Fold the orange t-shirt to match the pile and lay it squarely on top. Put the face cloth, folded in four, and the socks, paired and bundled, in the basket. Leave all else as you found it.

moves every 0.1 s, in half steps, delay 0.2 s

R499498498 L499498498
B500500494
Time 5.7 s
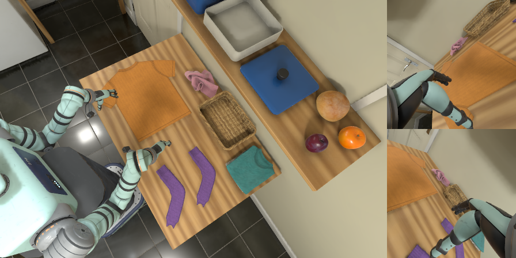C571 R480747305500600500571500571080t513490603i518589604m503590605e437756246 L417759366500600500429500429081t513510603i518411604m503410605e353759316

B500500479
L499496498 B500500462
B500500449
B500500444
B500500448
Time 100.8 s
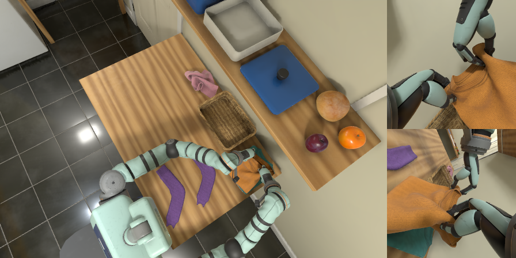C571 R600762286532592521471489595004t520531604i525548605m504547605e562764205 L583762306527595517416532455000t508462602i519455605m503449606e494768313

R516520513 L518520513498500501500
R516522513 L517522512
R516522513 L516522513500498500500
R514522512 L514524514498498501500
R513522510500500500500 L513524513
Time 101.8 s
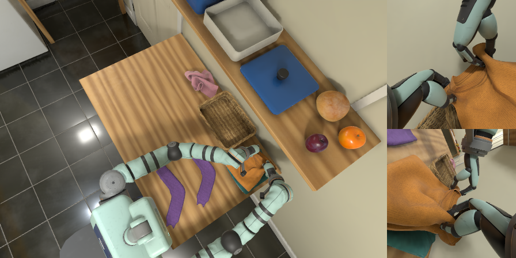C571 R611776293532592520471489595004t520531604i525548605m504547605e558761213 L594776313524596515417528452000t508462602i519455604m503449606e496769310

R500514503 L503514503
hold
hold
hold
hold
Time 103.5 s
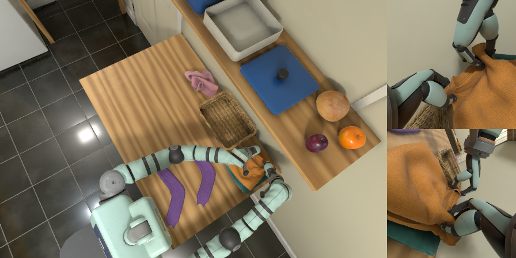C571 R614785294531593520471490595004t520531604i525548605m504547605e556760216 L597785314520597512416523451000t508462602i519455604m503449606e498770306

R495508494500498497500 L497508497497500503500
R493510495 L496508498497500503500
R495512494500500500500 L497510500498500504500
R495512494 L497510500498500504500
R495496497 L497494500500500500500
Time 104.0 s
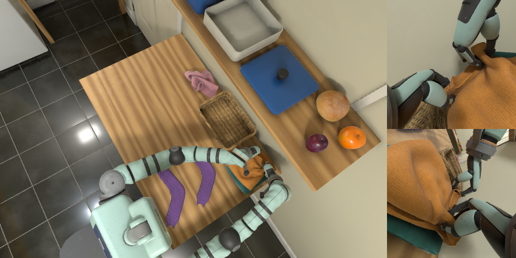C571 R614787294532592520470490595004t520531604i525548605m504547605e556762216 L597788314517598510415519451000t508462602i519455605m503449606e498769305

Ri492483492
hold
Ri494481491
Ri500479491
L494498499
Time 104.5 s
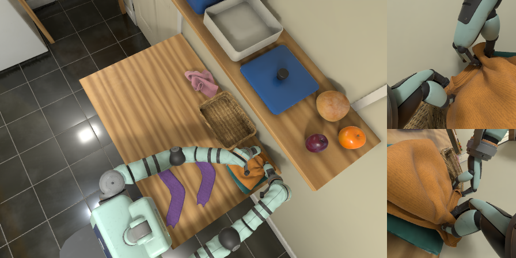C571 R614788294532593520471489595003t517532604i517549605m504546605e556761216 L598788314516598510415518451000t508462602i519455604m503449606e499769304

hold
hold
R494500492 L498502501495500507500
R495502491t499523489i501483493m500494497 L501504502493500511500t508482491i498512494m501511495
R497504490499498498500t497510496i502492497m500499499 L501504502493500511500t506495498i499504498m501505498
R495504491t496499499i502499499m500503500 L501506502495500509500t505507502i499497500m500502499
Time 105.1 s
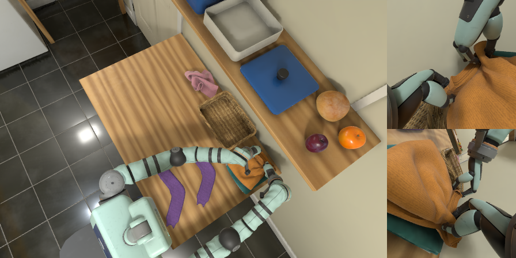C571 R614788294532593520470489595003t517532604i516549606m504546605e557762216 L598788314511599507414513450000t508462602i518455605m503449606e500766302

R495504491t495494500i502503499m500507500 L501506502495500509500t505512502i500493501m500498499
R497504490t495496500i501500499m500504500 L500504503495500507500t506510502i499495501m500500499
Rt496493500i501504500m499508500 Lt506515502i499492501m500495500
R497500493i500503500m500504500 L493504498501500502500t506513502i500497500m500498500
Rt498492500i500506500m500505501 Lt506517501i500495499m500495500
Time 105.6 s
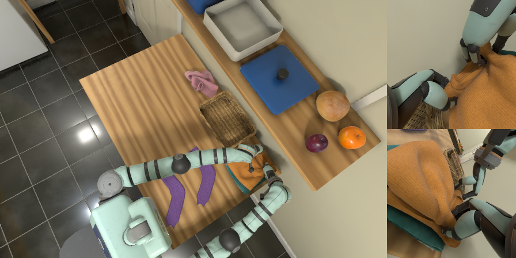C571 R615789292532593520469490595015t513526604i518554605m504553605e557764214 L599789315504600503414505450010t511470603i517447606m503448605e503755292

R495500494t500497500m500502500 L492504496500500500500t505515502i500498500m500498500
R497498493t501497500i500506500m500504500 Lt504519501i500495500m500495500e505490483
R497498493i500505500 L493504498t503517501e506478469
R494498492t501496500i500507500m500505500 L492504496500500500500t503519501i500495500m500494500
R495498491t501497500m500503500 L492504499t502517501m500496500
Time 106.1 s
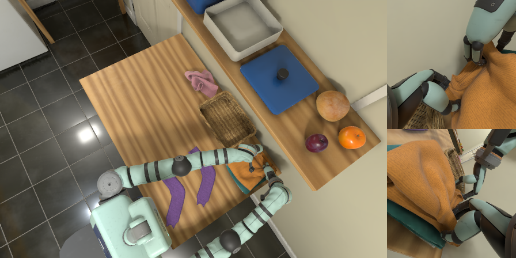C571 R615789291532593520469490595028t512519604i518561605m504559605e558765213 L599789315504600503414505450027t515481603i517442605m503442605e504751288

R497498493t500495500i500506500m500504500 Lt501517500i500495500m500495500
R497498493m500503500 Lt499516500i500496500m500496500
R495498491t500495500i500506500m500504500 L490504498t498517500i500495500m500496500e505506496
R495498491i500504500m500503500 Lt498517499i500494500m500495500e505506496
R497496493t500496500i500505500m500504500 L490504500t498515499
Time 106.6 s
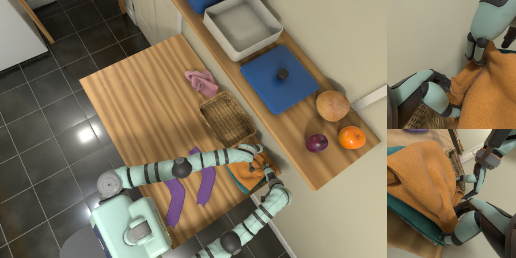C571 R615789290532593520469490595039t512514604i518568605m503564605e558766212 L599789315503600502414504450042t516490604i518436605m503435605e504751288

R497496493t500497500m500503500 L491506502500500500500t497512499
Ri500502500 Lt497498501i500505500m500503500
Ri500499500 Lt498483500i500513499m500507499
Lt499472497i500519497m500510498
Ri501497500 L493506501t499471495i500516496m500509498
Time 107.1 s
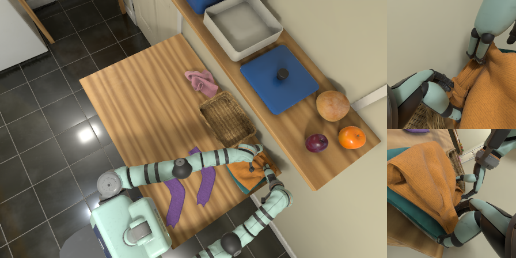C571 R616789288532593520469490595049t512510604i517574605m503569605e559768211 L599789315503600502414503450047t515495605i518437605m503434605e504750287

Ri501497500 Lt500481496i500509498m500508499e502506499
Ri500497500 Lt500493498i500504500m500507500
Ri500497500 Lt499501501i500501501m500505501
Ri500497501 Lt499503501i500500501
Ri500497501 Lt499503501i500499501m500502501
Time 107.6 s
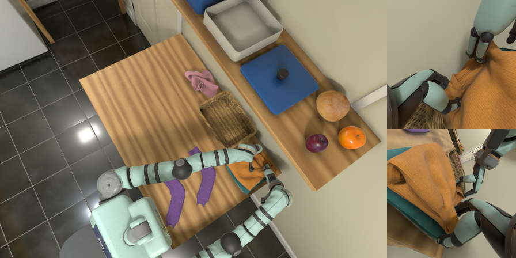C571 R616789288532593520469490595048t512510604i518571605m503569605e559768211 L599789315503600502414503450013t514474602i518451603m503446604e504750286

R493500498 Lt499503501i500500501
Ri500497500 Lt499504501i500500501m500502500
hold
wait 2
R494498499t500499500m500501500 L498500501503500495500t499505502i500499501m500500501e493532536
R493496501t500498500i500499499 L500500503505500491500t499504502i500497501m500498501
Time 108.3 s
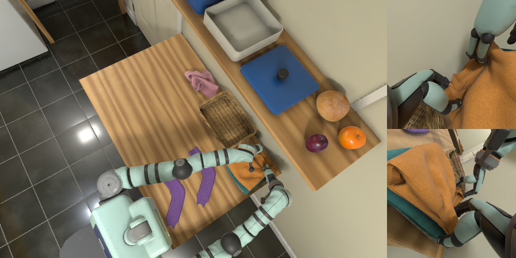C571 R615789288532593520469490595047t512510604i518569606m503569605e559768210 L599789316503600503414504450013t514475603i518450605m503449605e504750286

R493494503 L500500503506500488500t500506501i500490500m500490500
R493490503498498501500i500501500m500501500 L500498503506500488500t500499501i500494500m500495500
R493488501m500501500 L500496503506502488500t500504500i500491500m500492500
R491486502500500500500i500502500 L498494501506502488500t500509500i500489500m500489500
R491484502500502500500 L498490501505500491500t500513499i500487500m500487500
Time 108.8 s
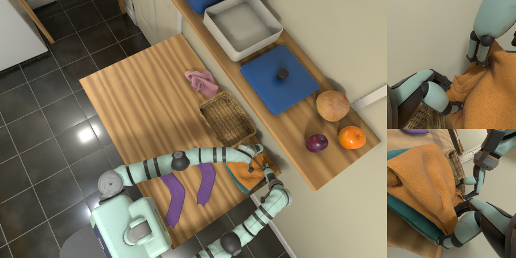C571 R615789289532593520469490595049t512508604i518569605m503570605e559767211 L601788316510599507414512450026t513482605i518443605m503443605e502758297

R492484499500504500500i500501500 L497488500503500495500t499513499
R492484496 L496484498502500496500t499511499
R492484496503502500500 L496484498502500496500
R490484498 L494484499502500496500t500502500
R492486499500502500500 L494486499t500496501
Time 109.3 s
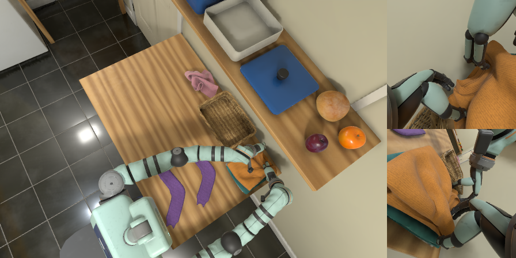C571 R614785290532593519471490595050t512508604i518571605m503571605e559766211 L602785317517598511415520451055t512497604i518429606m503429605e501760301

R492486499 L494486499500500497500t500495501
R492484496500502500500 L493484498t500495500
R492484496501502502500 L493486498500502497500
R492486496 L494486499503500497500
R493486498 L494486499503500497500
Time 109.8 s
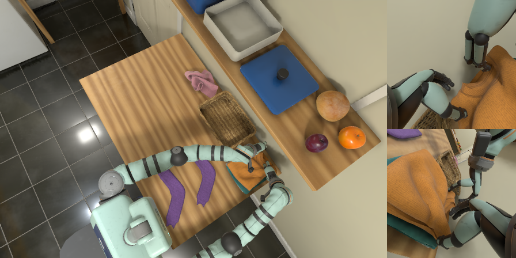C571 R613782290532593519472490596050t512508604i518571605m503571605e559765211 L602782317519597512416522451052t512494605i518429606m503429605e500759302

R493484498500502500500 L493484498
hold
L494496499
hold
hold
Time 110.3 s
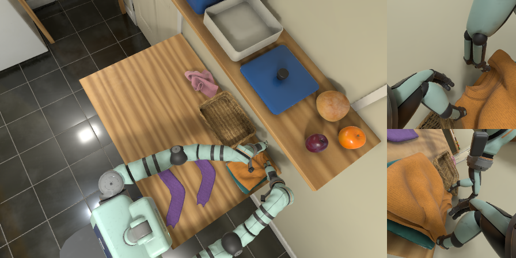C571 R613779290531593519474489596050t512508604i518571605m503571605e559764211 L602779317521597513416525452051t512492604i518429606m503429605e500759303

hold
hold
R495496497 L492496499
R495494497 L490496498
L492498499
hold
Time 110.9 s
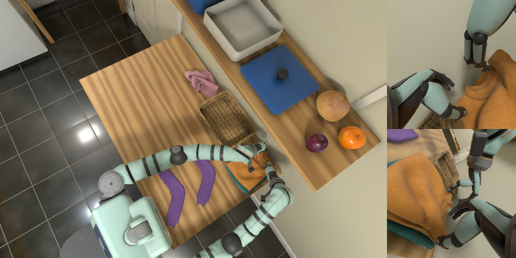C571 R613779290531593519474489596050t512508604i518571605m503571605e559764211 L602779317521597513416525452051t512492604i518429606m503429605e500759303

hold
hold
R491470492502512506500 L488466494498500501500
R490442485502524512500 L478438492495500504500
R484432477503526513500 L467430488497500505500
R477438472503526513500 L459436484497500505500
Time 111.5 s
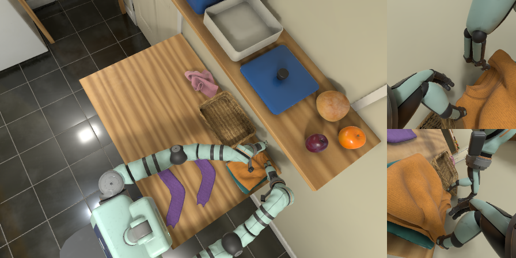C571 R612776289530594519477488597050t512508604i518571605m503571605e559764210 L601777317520597513416524451051t512492604i518429606m503429605e500758304

R478450469501528514500 L455446482495500507500
R477458472501528514500 L455456482496500508500
R479468474500528513500 L460466486496498508500
R478476476499528511500 L466474486495498507500
R477480475497528513500 L465480485495498507500
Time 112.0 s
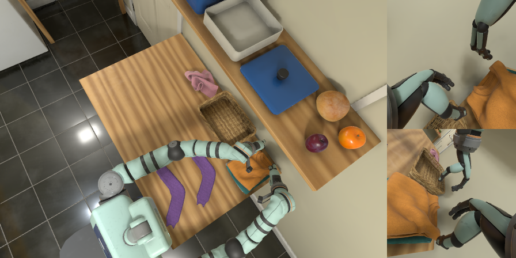C571 R608761282522597514505485599050t512508604i518571605m503571605e562762205 L591761313515598509415518451051t512492604i518429606m503429605e497753308

R474480474497528513500 L462482485496498508500e492496509
R470480473499528511500 L458482483496500508500
R468482469499528511500 L454480481495500507500
R467484465496528511500 L451482480495498507500
R464482465496528511500 L450484479496498508500
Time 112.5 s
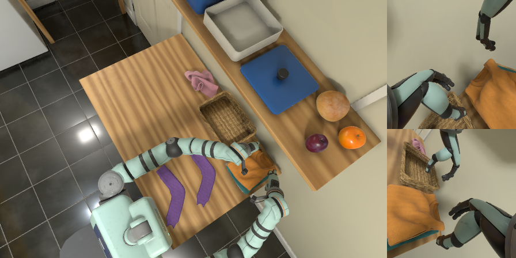C571 R601756275515599507533488594050t512508604i518571605m503571605e564762200 L582756309509599506415511449051t512492604i518429606m503429605e495752311

R460482463497528513500 L447486479496498508500
R459484461497528513500 L446486477495498507500
R457484460497528513500 L444486476495498507500
R461486462497526513500 L446488477496498508500
R474490474499516508500 L463492486
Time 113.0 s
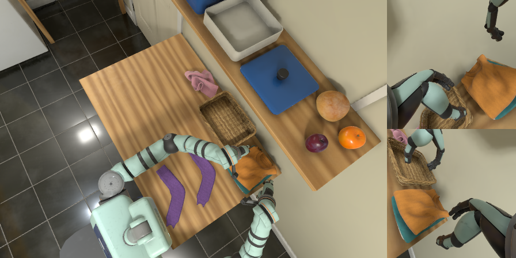C571 R591753265506600502558495581050t512508604i518571605m503571605e567759192 L568752303504600502415504447051t512492604i518429606m503429605e492753316

L486496496497500503500
R497498500498500501500
R498498501 L497498500
hold
hold
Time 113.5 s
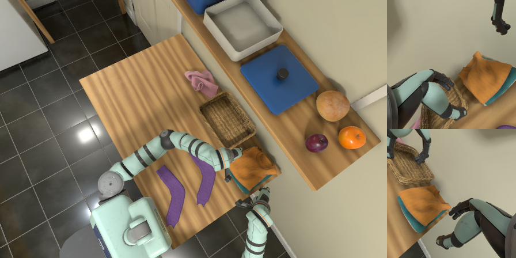C571 R586751260500600501568499573050t512508604i518571605m503571605e568755186 L561751300501600500415500447051t512492604i518429606m503429605e489751319

hold
L499496498
R498496501
L499496498
hold
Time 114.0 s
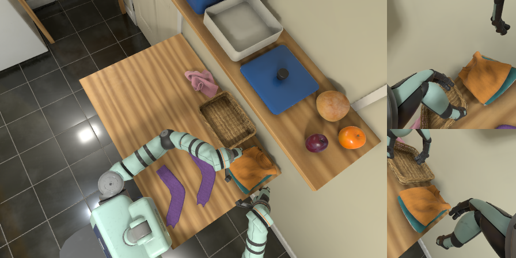C571 R586751260500600501568499573050t512508604i518571605m503571605e568755186 L561751300500600500415500447051t512492604i518429606m503429605e489751319

hold
hold
B500504500
B500511500
B500519500
B500527500
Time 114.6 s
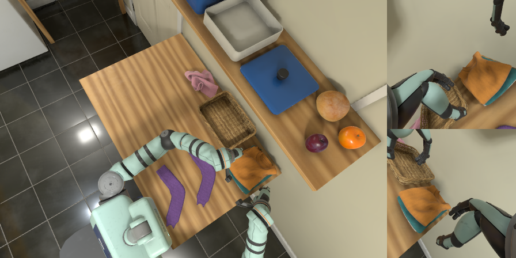C571 R586751260500600501568499573050t512508604i518571605m503571605e566755188 L561751300500600500415500447051t512492604i518429606m503429605e488751321

B500534500
B500540500
R497496500 B500546500
B500553501
B500558501
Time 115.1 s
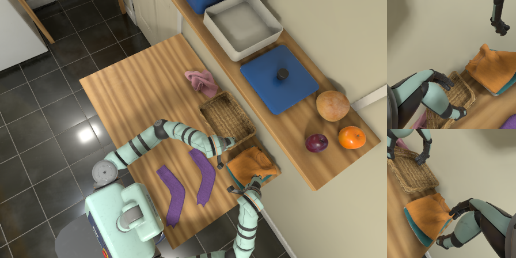C571 R577751274500600501568499573050t512508604i518571605m503571605e559755201 L553751314500600500415500447051t512492604i518429606m503429605e481751333

B500562500
B500565500
B500567501
B500569501
B500570500
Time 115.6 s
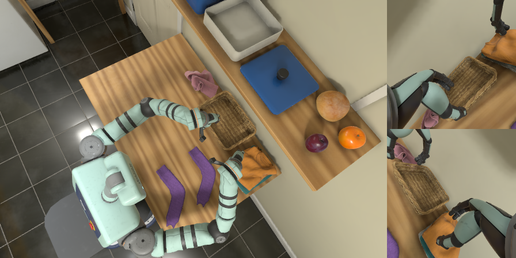C571 R558751305500600501568499573050t512508604i518571605m503571605e537755234 L533751345500600500415500447051t512492604i518429606m503429605e459751367

B500570500
B500569501
B500568501
B500565500
B500561500
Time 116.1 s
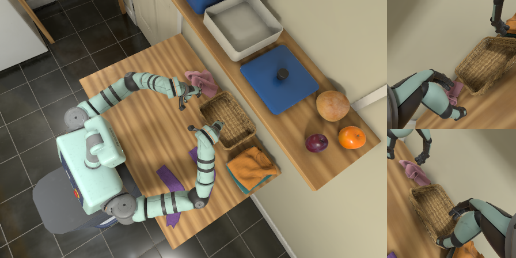C571 R539751334500600501568500573050t512508604i518571605m503571605e521755261 L514751374501600500416500446051t512492604i518429606m503429605e442751393

B500556500
B500551500
B500545501
B500539501
B500532500
